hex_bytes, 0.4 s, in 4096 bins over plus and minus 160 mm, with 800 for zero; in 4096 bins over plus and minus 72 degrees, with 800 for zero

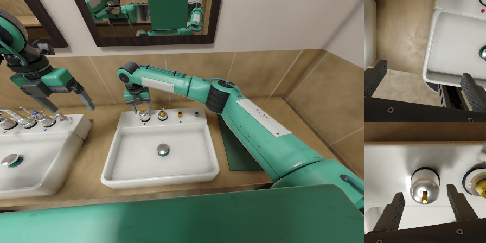R -210 463 460, 0 100 0, 97 0 25, 63. L -359 278 287, 0 100 0, 100 0 8, 110. Base. Camera 629, 0 77 63, 100 0 0

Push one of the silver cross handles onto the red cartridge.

702B3066D7FF8027F76CA7FD8057FD800800800000800800800
